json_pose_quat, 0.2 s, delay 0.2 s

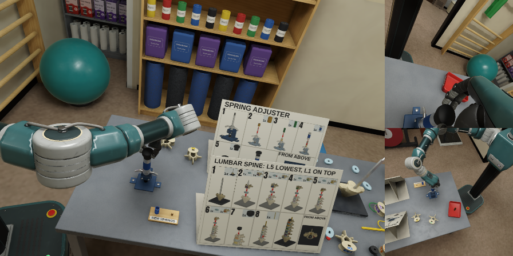R 550 -135 178, 0 -1 -100, -63 78 0, 28, tips 15 25 124, 24 68 125, 6 69 125, -10 43 56, -22 42 51. Base. Camera 427 -710 846, 31 67 -67, 95 -27 16
{"arm": {"position": [0.550, -0.135, 0.178], "rotation": [0.003, 0.334, -0.942, 0.003], "gripper": 0.028, "thumb": [0.015, 0.025, 0.124], "index": [0.024, 0.068, 0.125], "middle": [0.006, 0.069, 0.125], "ring": [-0.010, 0.043, 0.056], "little": [-0.022, 0.042, 0.051]}, "base": [0.000, 0.000, 0.000]}

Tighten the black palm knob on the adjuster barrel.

{"arm": {"position": [0.550, -0.135, 0.177], "rotation": [0.001, -0.050, -0.999, -0.001], "gripper": 0.013, "thumb": [0.021, 0.066, 0.106], "index": [0.021, 0.047, 0.118], "middle": [0.005, 0.048, 0.116], "ring": [-0.010, 0.042, 0.056], "little": [-0.021, 0.041, 0.051]}}
